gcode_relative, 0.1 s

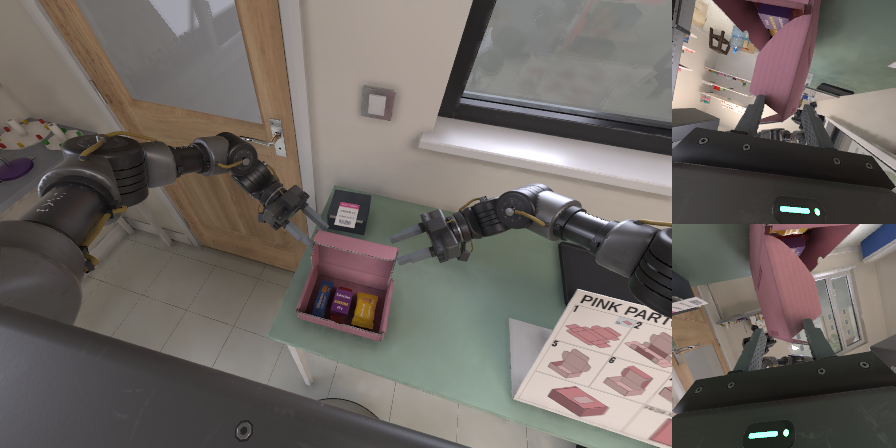R 508 -30 1046, -38 84 -39, -92 -37 9, 53. L 502 168 1045, -34 -86 -39, 94 -32 -10, 51. Base. Camera 120 19 1621, 58 15 -80, 25 -97 0

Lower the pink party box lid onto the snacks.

T1 G91 G1 X-5.0 Y0.2 Z-1.0 A0.0 B-0.1 C-1.5 S26.9
T2 G91 G1 X-1.0 Y-0.2 Z-0.9 A0.0 B0.0 C-1.0 S27.1
